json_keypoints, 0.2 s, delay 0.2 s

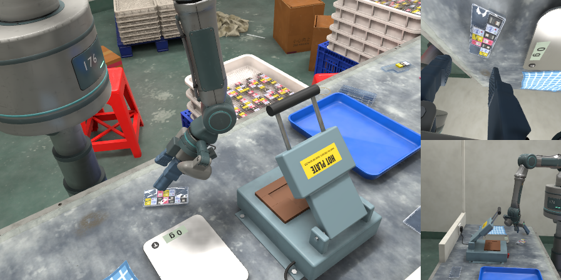R 374 -183 96, -58 -24 -77, 33 -94 4, 72. Camera 663 -768 762, -19 74 -64, 98 20 -6
{"arm": {"points": [444.3, -154.3, 188.8, 358.9, -140.2, 93.8, 389.5, -226.8, 97.8]}}

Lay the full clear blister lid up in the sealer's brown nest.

{"arm": {"points": [452.3, -157.9, 176.2, 368.2, -136.9, 81.3, 389.3, -226.2, 87.4]}}
